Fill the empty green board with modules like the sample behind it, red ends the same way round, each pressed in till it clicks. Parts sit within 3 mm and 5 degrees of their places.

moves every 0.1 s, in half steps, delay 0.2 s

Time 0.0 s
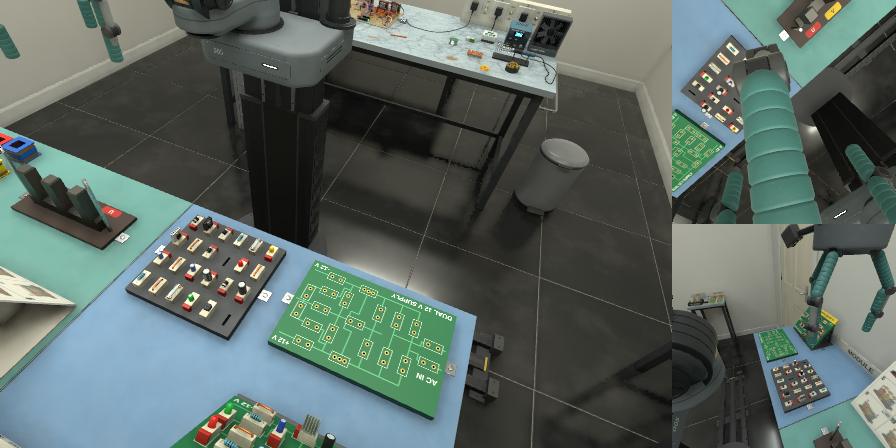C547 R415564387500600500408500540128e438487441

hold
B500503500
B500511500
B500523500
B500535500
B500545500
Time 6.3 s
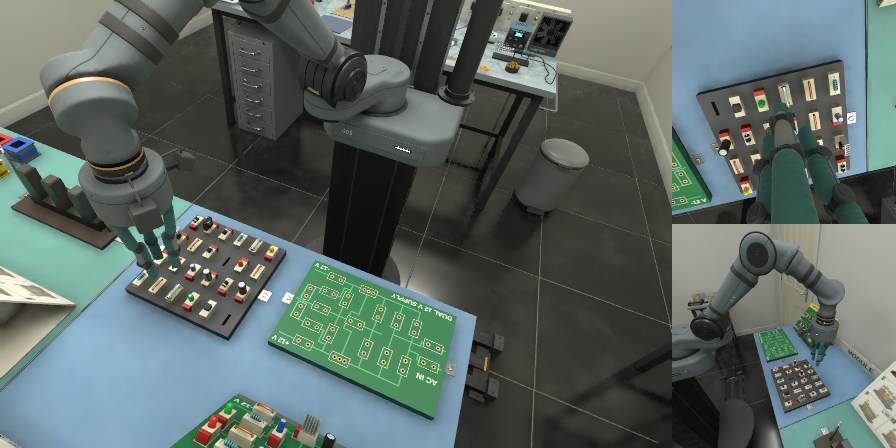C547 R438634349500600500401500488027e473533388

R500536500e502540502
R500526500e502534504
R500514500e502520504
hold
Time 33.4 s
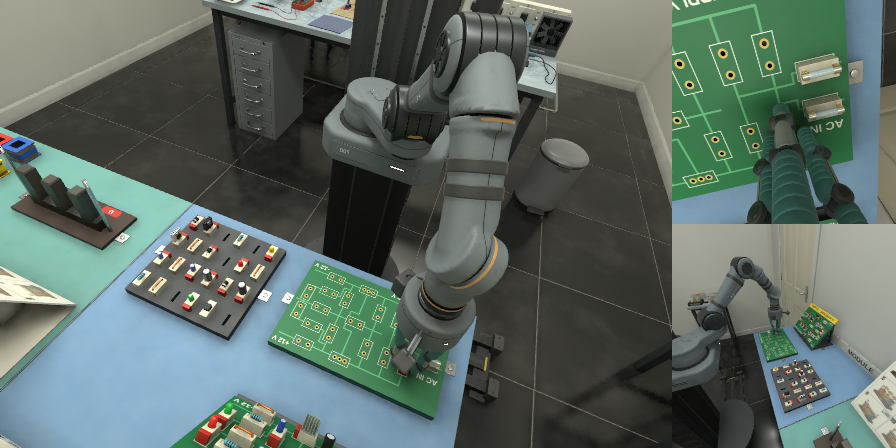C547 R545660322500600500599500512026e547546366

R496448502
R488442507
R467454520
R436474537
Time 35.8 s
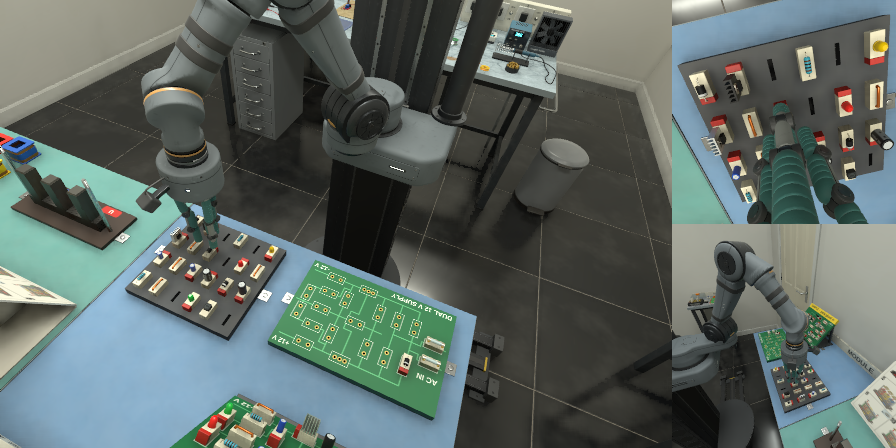C547 R448650379501600500599500512026e486535399

hold
hold
R502516502
R502532502
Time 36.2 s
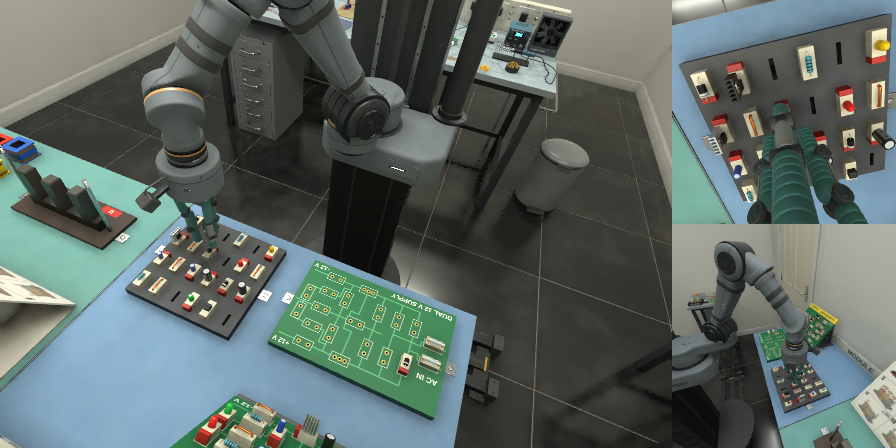C547 R448650378500600500599500512026e486535399

R502542500
R500542500
R500532500
R500520500
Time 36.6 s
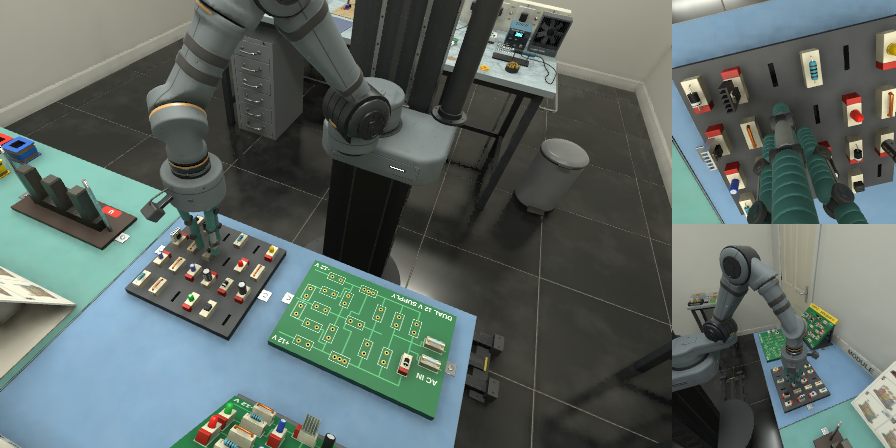C547 R448657379500600500599500512026e483538397

hold
hold
R500500500
R500500500500500500474
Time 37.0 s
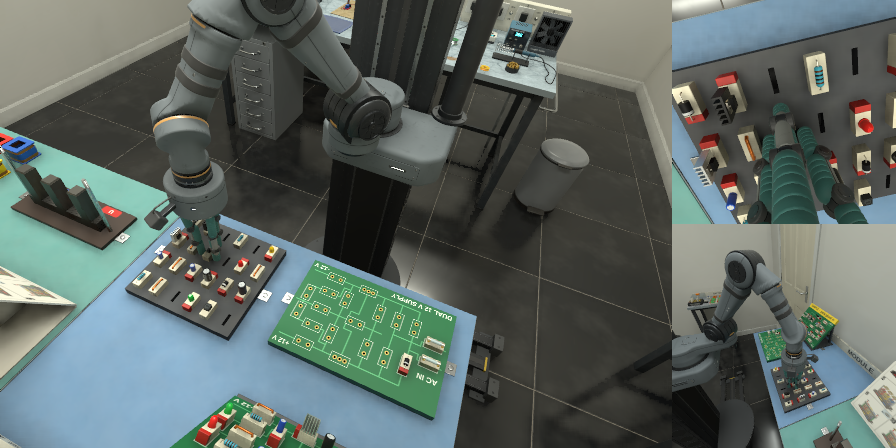C547 R448661379500600500599500512026e480540396

hold
hold
hold
hold
hold
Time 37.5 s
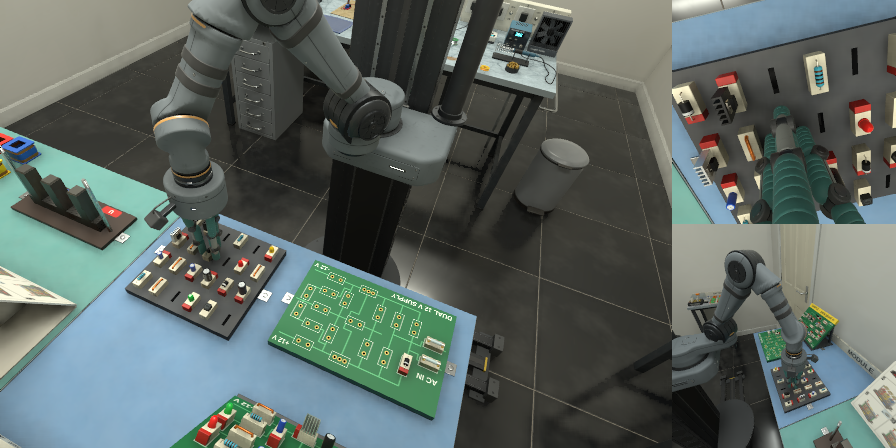C547 R448661379500600500599500512021e480540396

hold
hold
hold
hold
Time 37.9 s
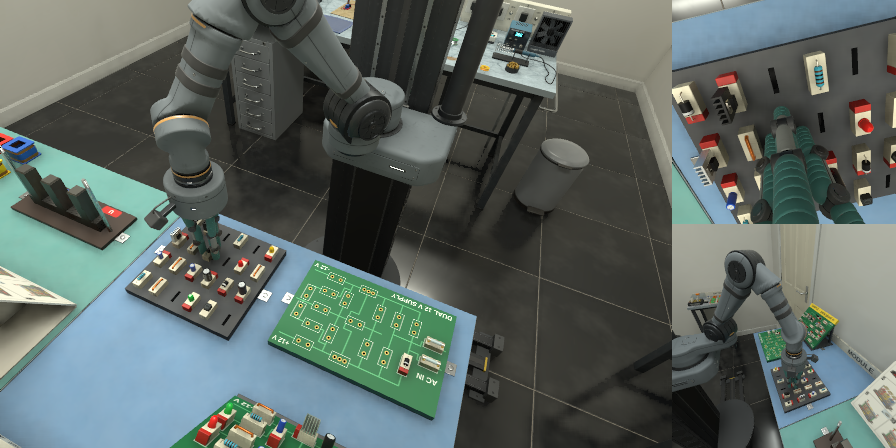C547 R448661379500600500599500512019e480540396

R500484500
R502464500
R514450495500494500500
R533446488500488500500
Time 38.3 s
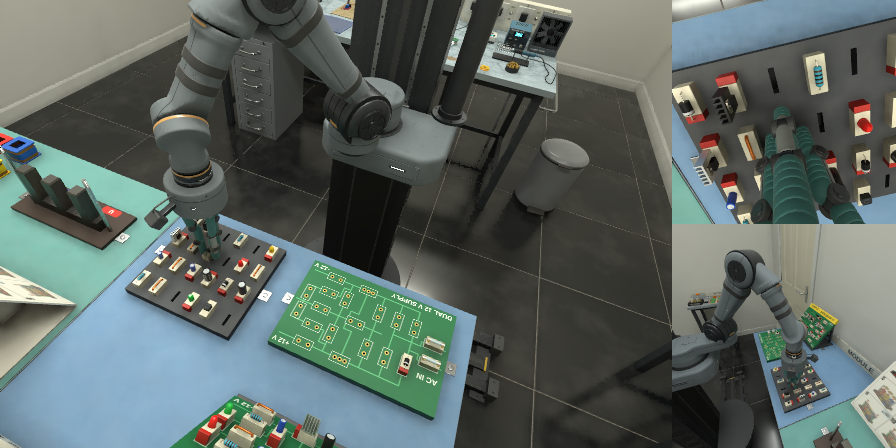C547 R448659379500600500599500512019e481539396

R563456475502476500500
R588470464502462500500
R604488459502444500500
R610496457500428498500
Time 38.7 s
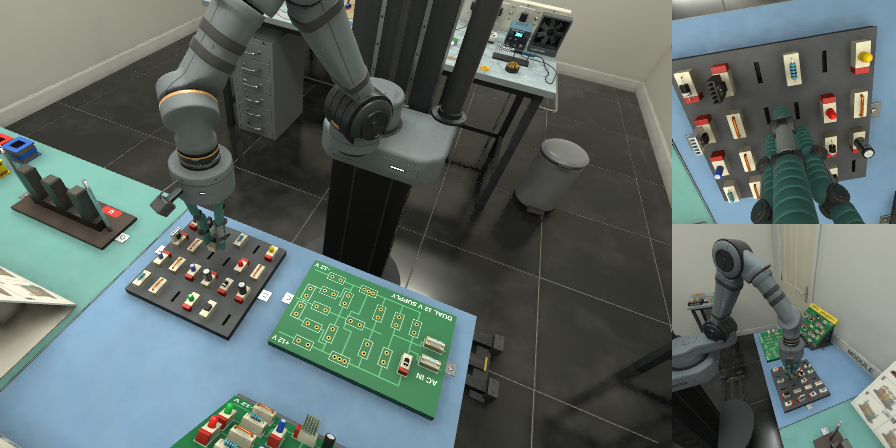C547 R455649376500600500598501521019e492533398

R602500459500416498500
R592502464500410498500
R581502468500406498500
R573500473500406498500
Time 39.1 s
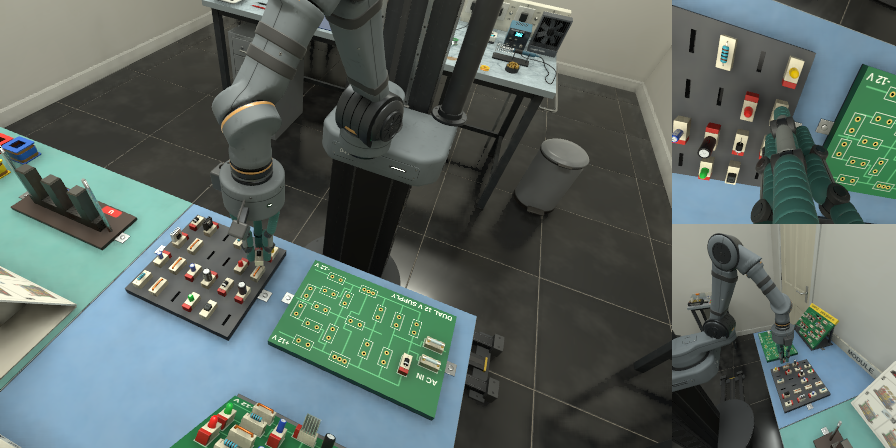C547 R478647367499600500575501566019e507530396

R569500473500406498500
R567500473500406498500
R567500475500406498500
R567500475500406498500
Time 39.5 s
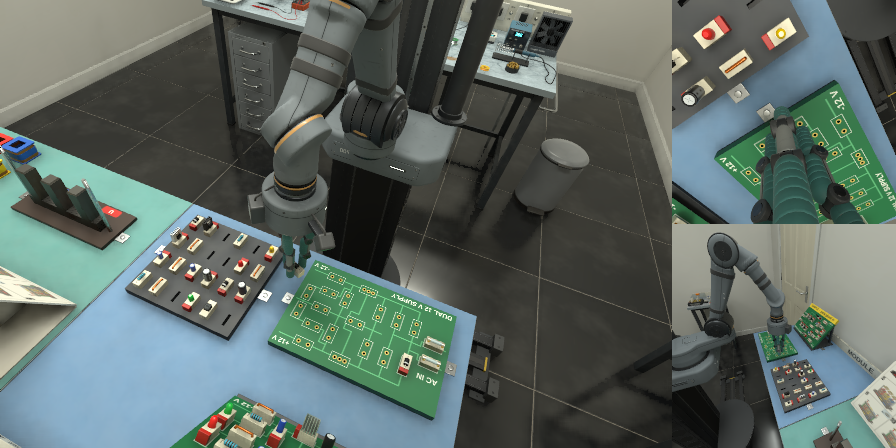C547 R494647360499600500515500599019e515529394

R569500473500406498500
R571500471500406498500
R577500468500406498500
R585500468500406498500
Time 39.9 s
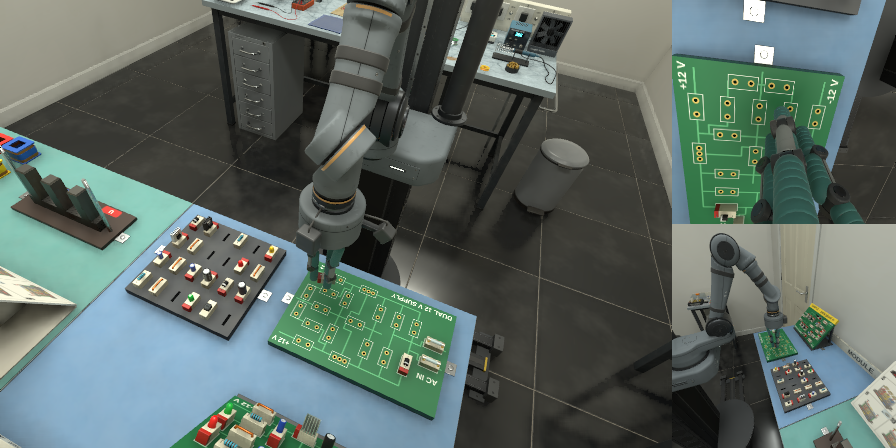C547 R508647355499600500447499585019e521529391

R596500463500410498500
R606500459500418498500
R606504457500434498500
R598510461498452498500
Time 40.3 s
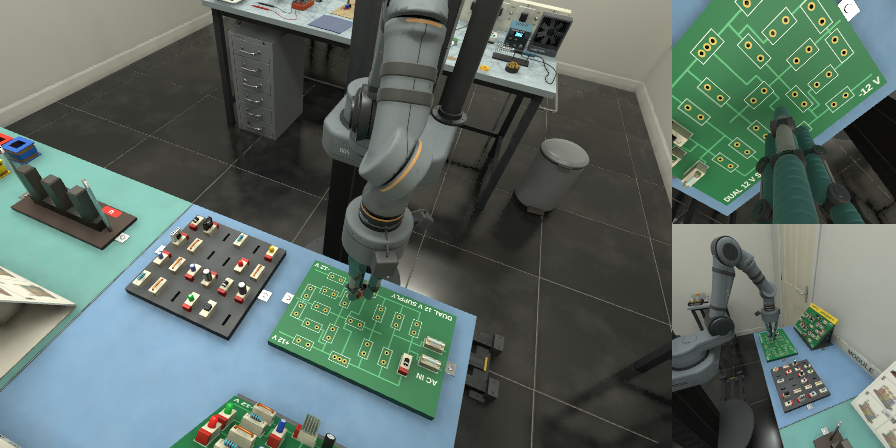C547 R526647347499600500405499531019e529530387

R581522468498468498500
R561530477498480498500
R533536486500490498500
R510534494
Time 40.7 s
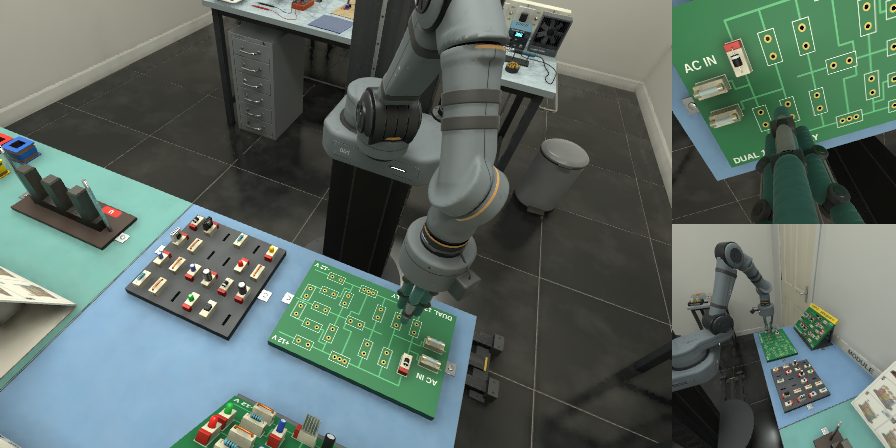C547 R547650339499600500400499493019e541534380

R500520498
R498506500
hold
hold
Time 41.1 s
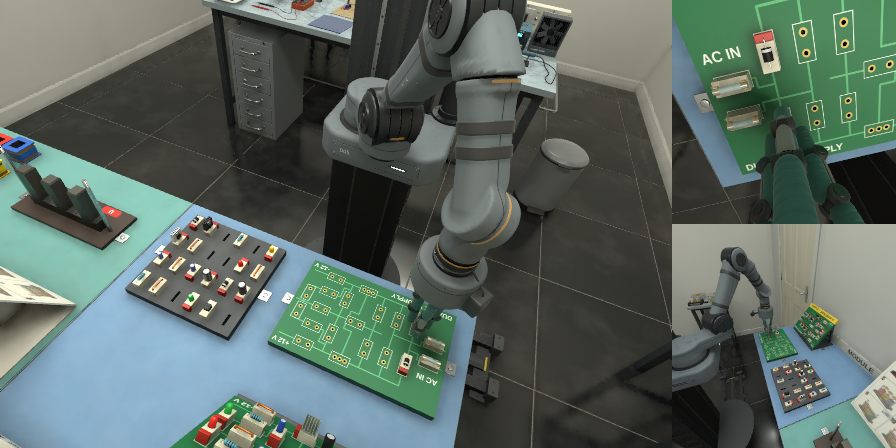C547 R552656337500600501401500488019e544538375

R500504500
R500508500
R500512502
R500514500
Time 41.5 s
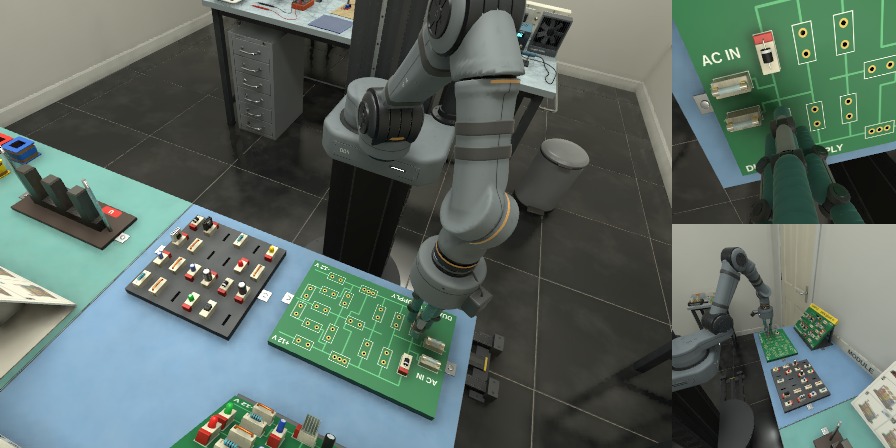C547 R552656337500600500401500488019e544538375

R500518500
R500522500
R500524500
R500526500
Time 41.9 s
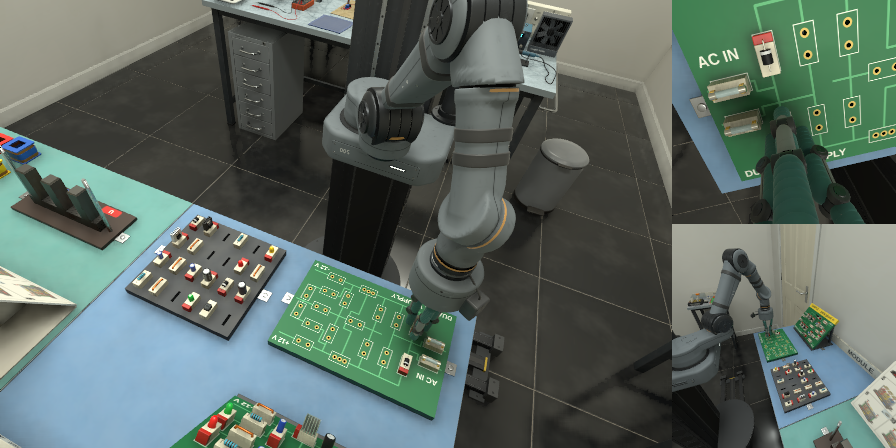C547 R552659337500600500401500488019e545539373

R500524500
hold
R500512500
R500502500
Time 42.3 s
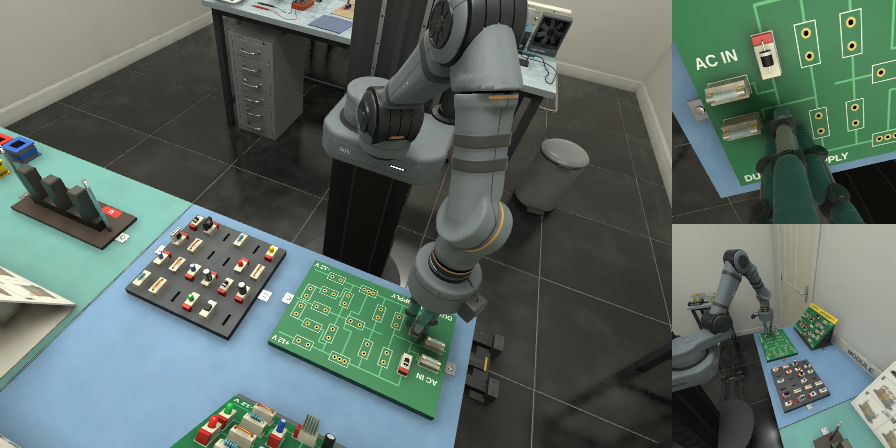C547 R552660337500600500401500488019e545540372

R500498500
hold
hold
R500498500500498500510
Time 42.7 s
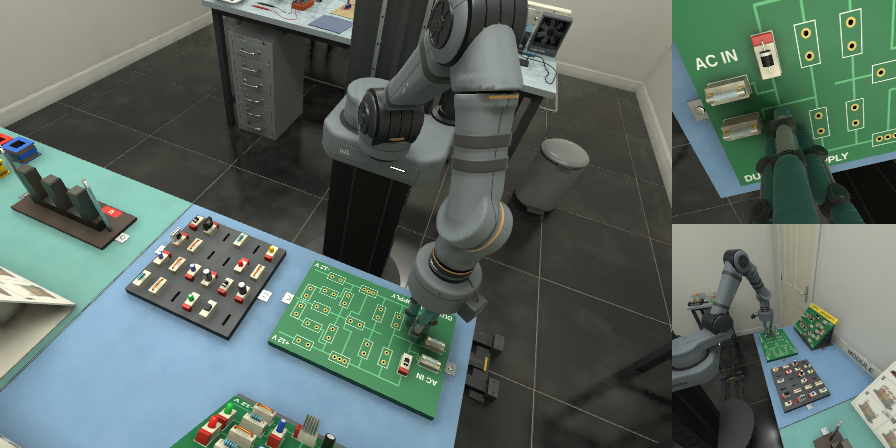C547 R552660337500600500401500488019e545539372

R500498500500498500507
hold
hold
R500498500
R500480500
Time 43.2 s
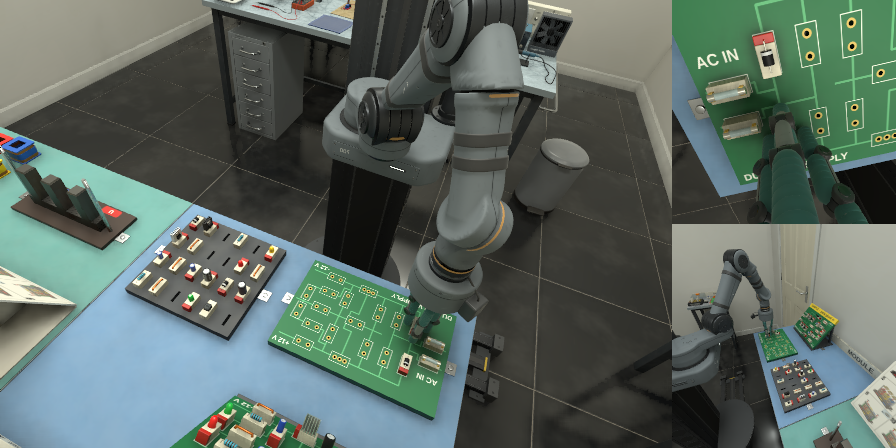C547 R552660337500600500401500488026e545539372

R498460502
R494446504
R486446507
R459460520
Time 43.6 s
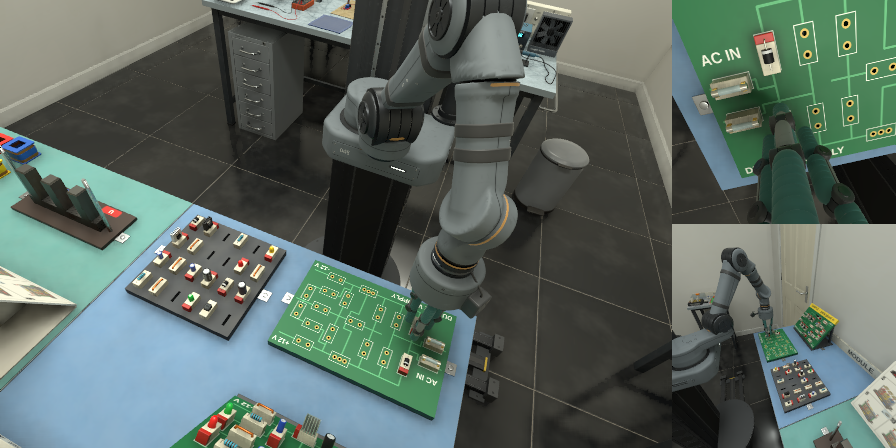C547 R551656337500600500401500488026e544537375

R429480533
R404492547
R390498553
R388500555
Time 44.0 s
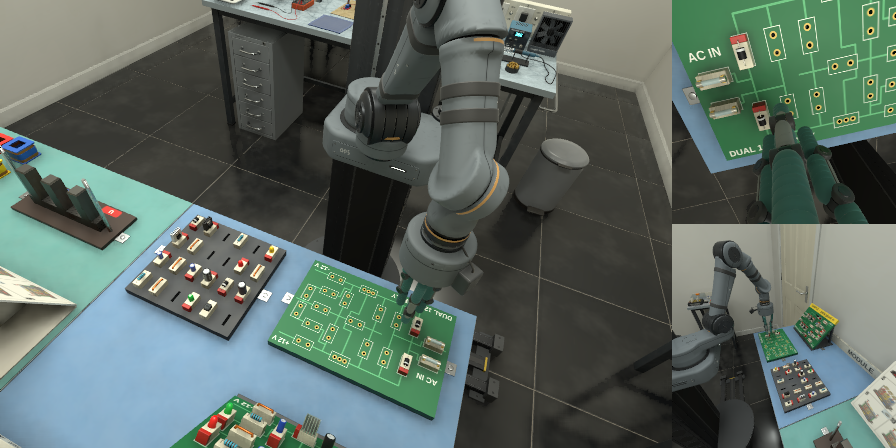C547 R543647341500600499401500487026e538532384

R386500555
R388500555
R388500555
R386500555
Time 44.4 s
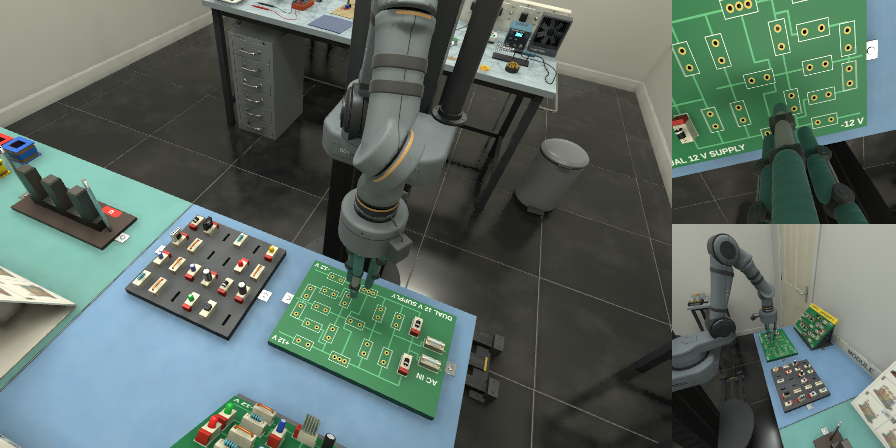C547 R520647353501600499401500487026e523529392

R386500553
R388500553
R388500555
R388500555
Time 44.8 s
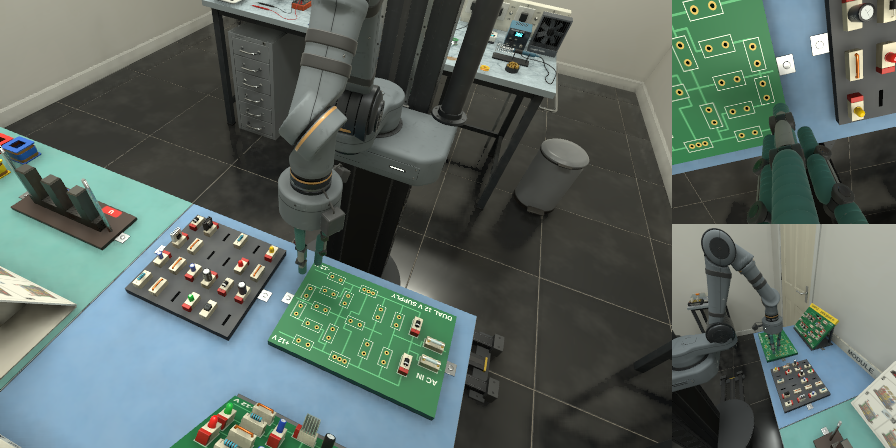C547 R496647365501600499401501487026e509527401

R386500555
R386500555
R388500555
R392500553
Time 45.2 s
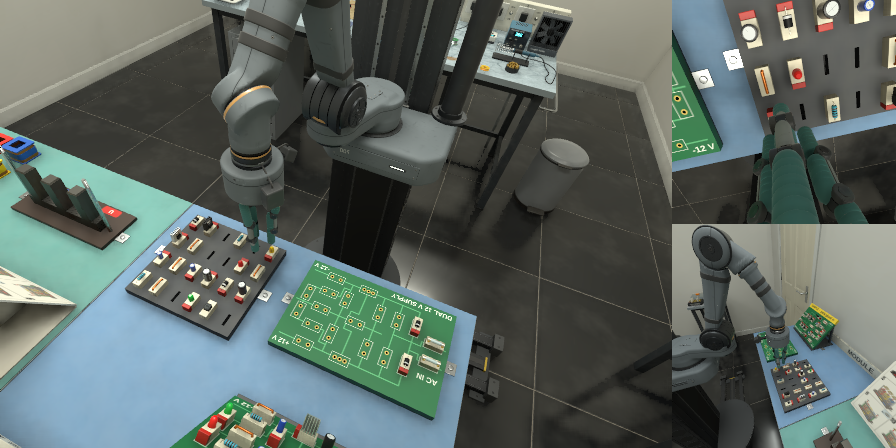C547 R472647377501600500401501487026e494528408

R398502551
R410504544
R424508536
R443514527
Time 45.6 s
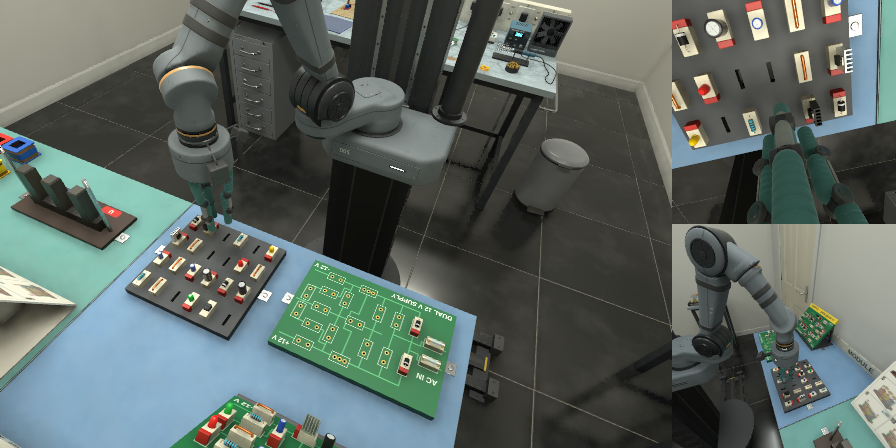C547 R449647389501600500401501487026e480530414

R461516520
R480512509
R494504502
hold
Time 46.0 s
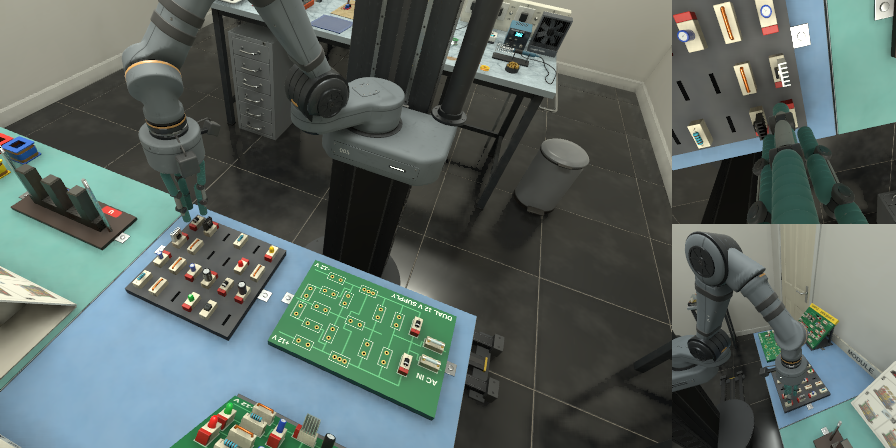C547 R436650395501600500401501487026e470533416

hold
R500516500
R502532500500502500500
R502542500
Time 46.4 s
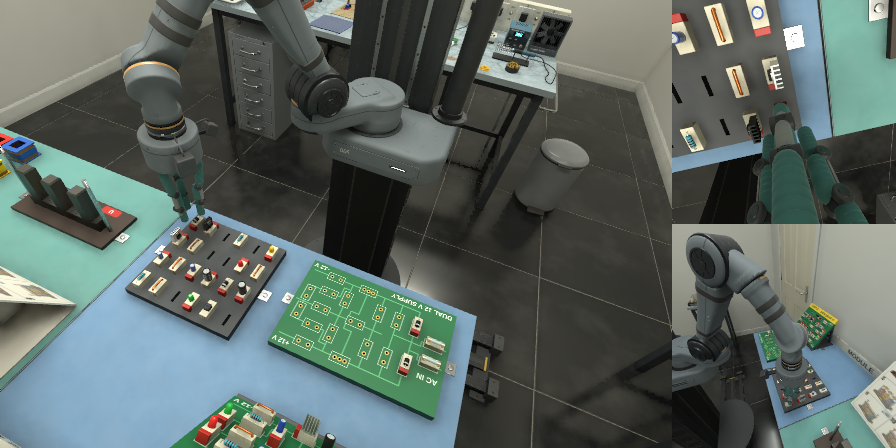C547 R435650396500600500401500487026e470533416

R500542500
R500532500
R500518500
R500508500
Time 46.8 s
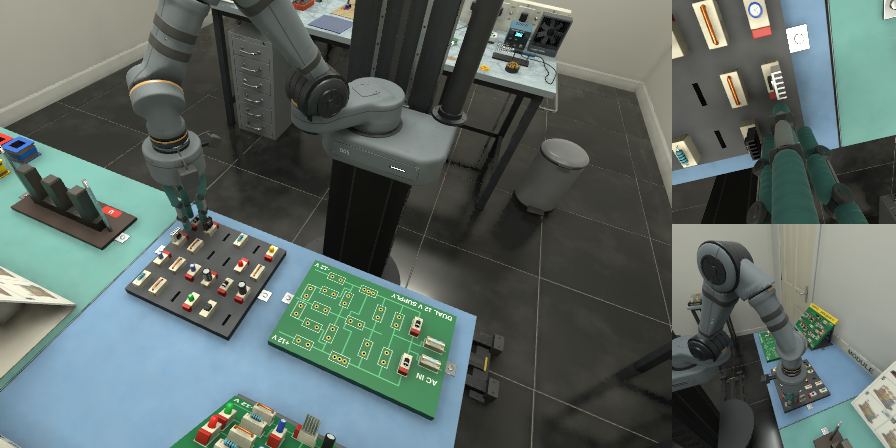C547 R435658396500600500401500488026e465537413

hold
hold
R500498500500500500474
hold
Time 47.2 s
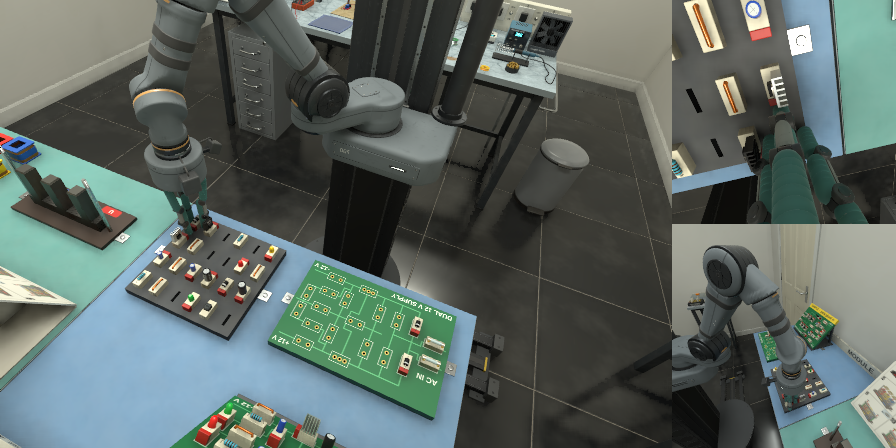C547 R435661396500600500401500488026e464538412

hold
hold
hold
hold
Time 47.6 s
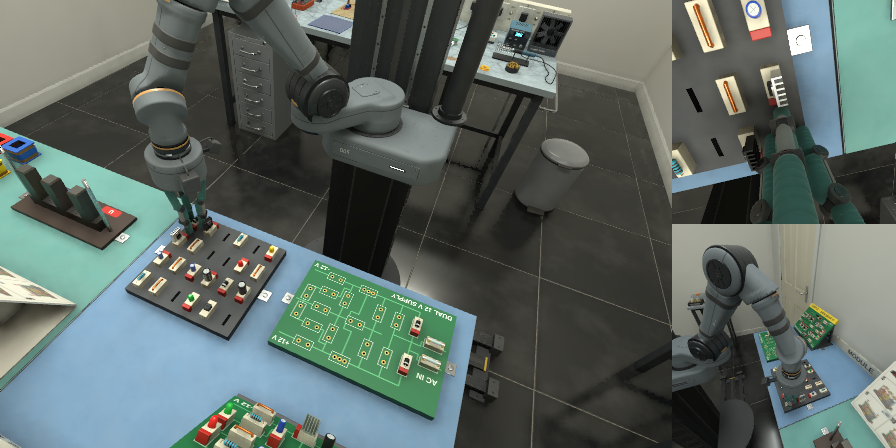C547 R435660396500600500401500488020e464538412

hold
hold
hold
hold
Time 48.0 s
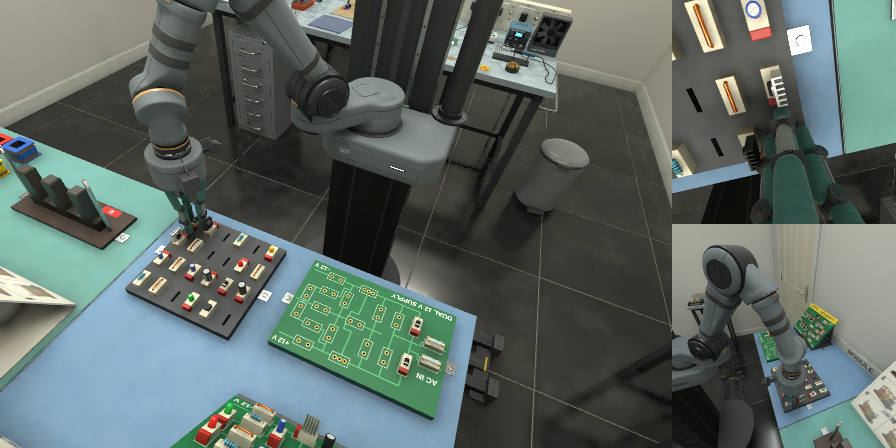C547 R435660396500600500401500488019e464538412

R500482500
R500462500
R500444502
R504438500
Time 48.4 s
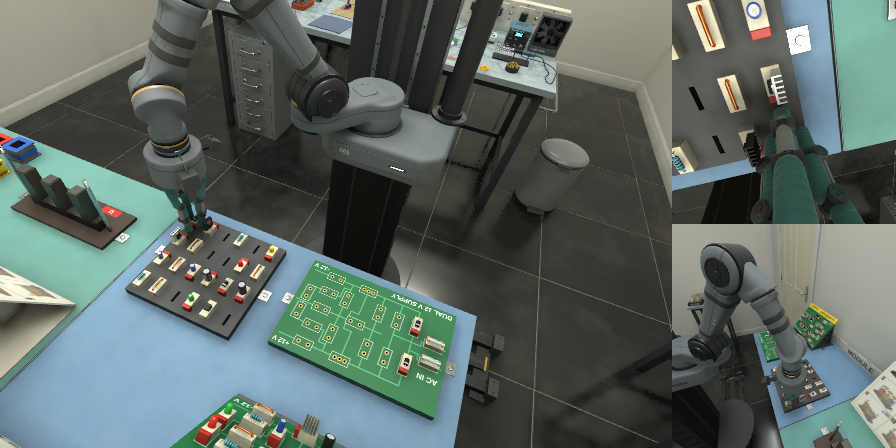C547 R435658396500600500401500488019e465537413

R523446487500500500500
R549464474
R580482460
R602492449
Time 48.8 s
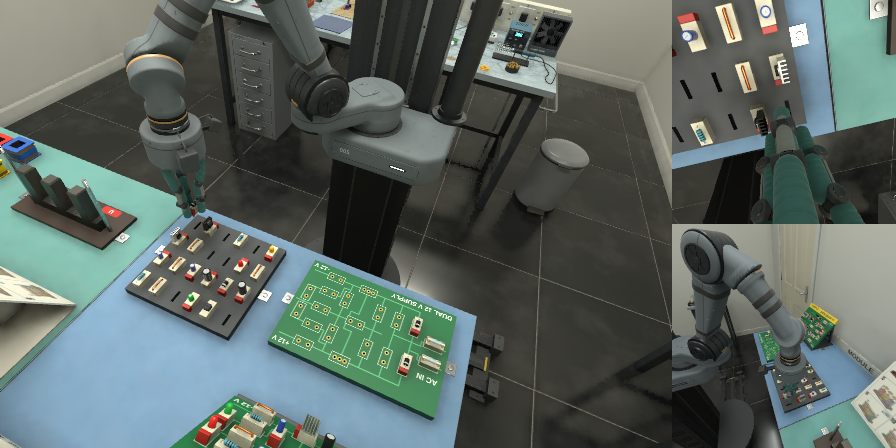C547 R438646394500600500401499488019e473532417

R613498443
R615500442
R615500442
R615500442
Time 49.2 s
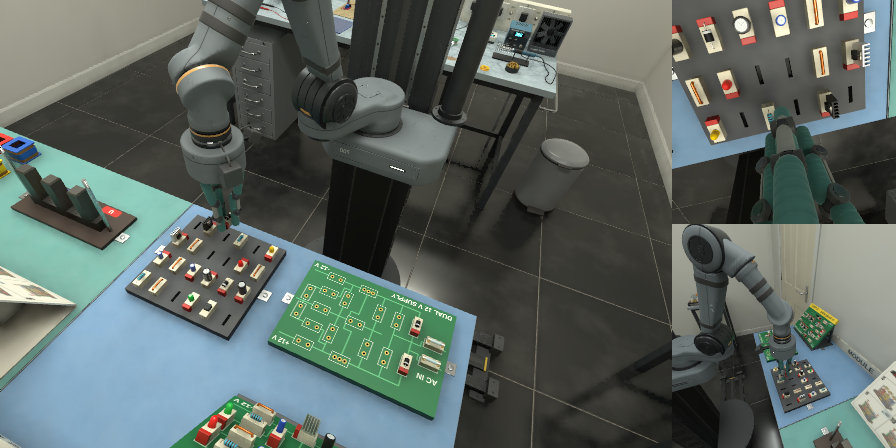C547 R460644383499600500401499488019e487528413

R617500442
R615500442
R615500442
R615500442
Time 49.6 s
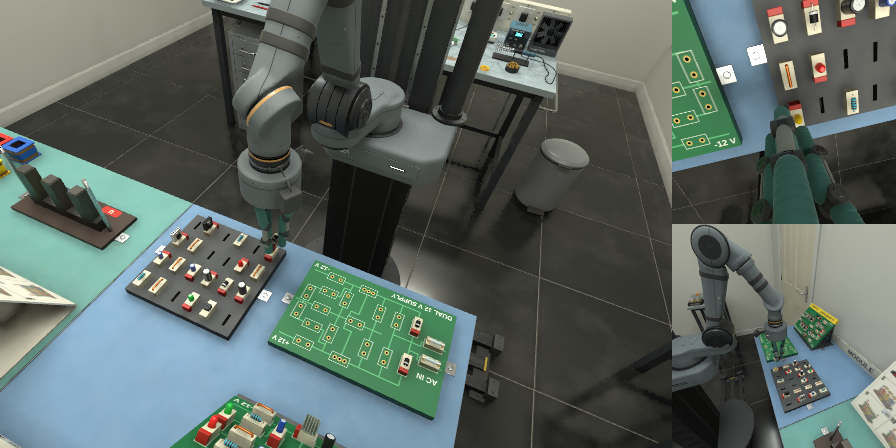C547 R485644371499600500401499488019e502527406

R615500442
R615500442
R615500442
R613502443
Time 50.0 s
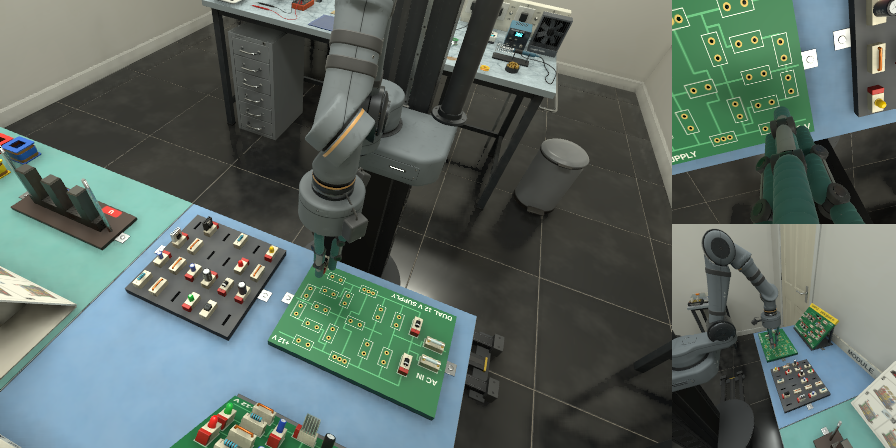C547 R509644358499600500401499488019e516527398

R608508445
R598516451
R576532462
R553544471
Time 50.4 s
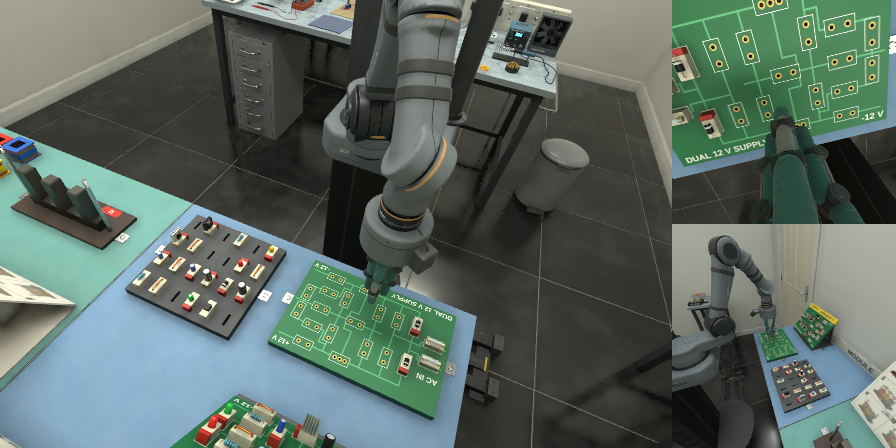C547 R533646346499600501401499488019e529530389

R527544483
R512538491
R502522498
hold
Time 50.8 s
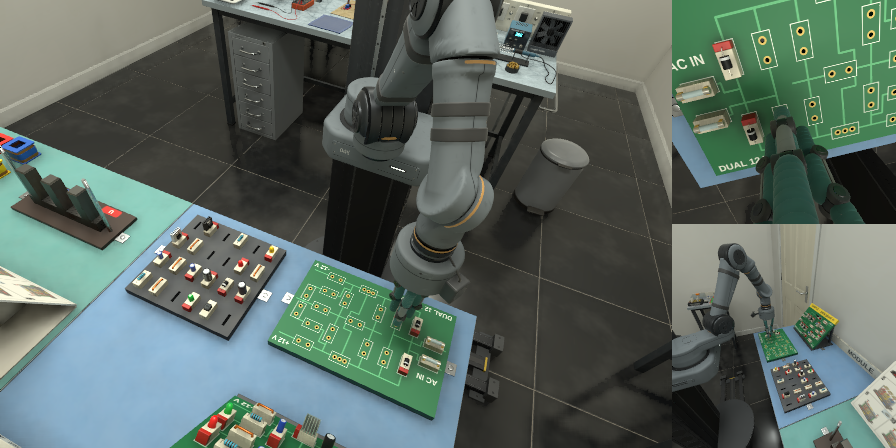C547 R543654341500600500401500488019e538535379

hold
hold
R500502500
R500506498
R500510498
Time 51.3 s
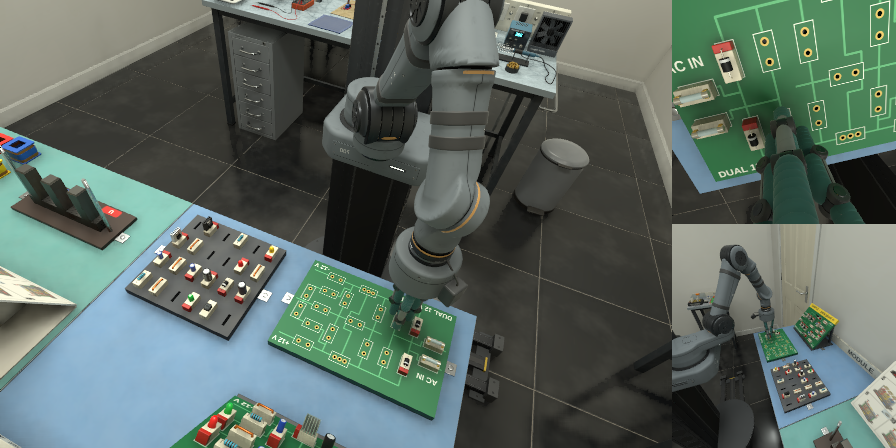C547 R543656341500600500401500488019e538536377

R498514500
R498518500
R500524500
R500526500
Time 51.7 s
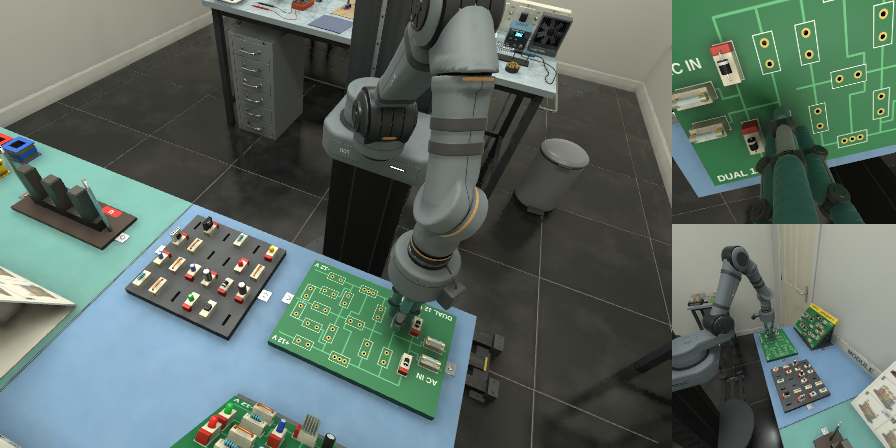C547 R543658341500600500401500488019e539537375

R500528500
R500530500
hold
R500512500
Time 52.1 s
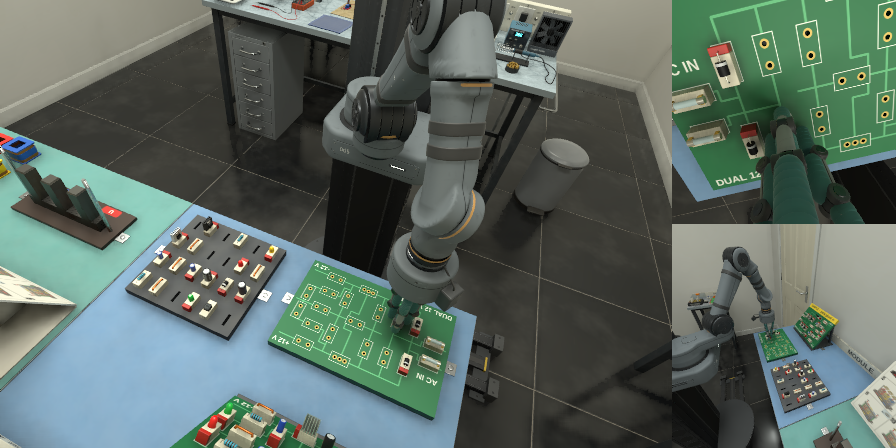C547 R543660341500600499401500488019e539538374

R500500500
R500498500
hold
hold
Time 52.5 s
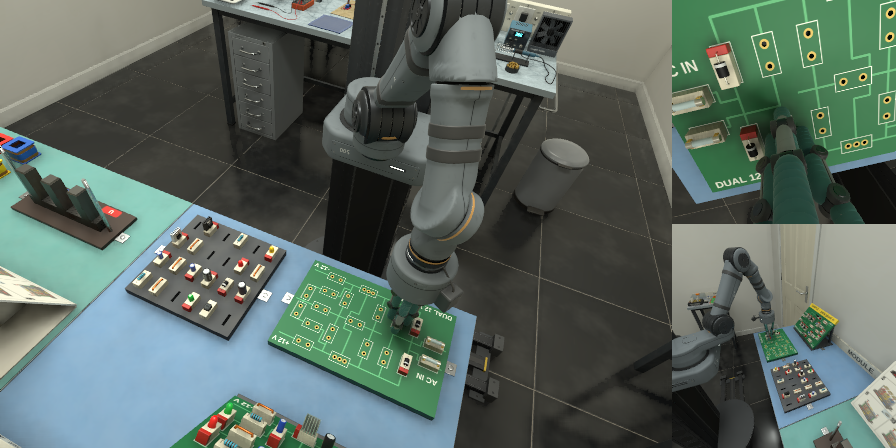C547 R543660341500600500401500488019e539538374

R500498500500500500510
R500498500500500500507
hold
hold
